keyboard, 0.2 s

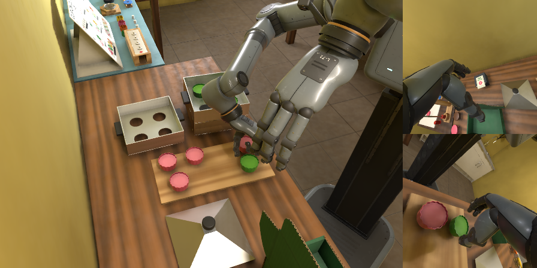R 150 769 650, 0 95 -32, 96 -9 -27, 65, tips 16 6 123, 27 87 125, 6 87 125, -13 40 66. L 132 369 361, 0 100 0, 72 0 70, 96, tips 17 13 122, 29 -106 123, 6 -107 125, -18 -107 121. Base. Camera 840, 0 72 69, 100 0 0

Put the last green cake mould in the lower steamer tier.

R> f20 s1
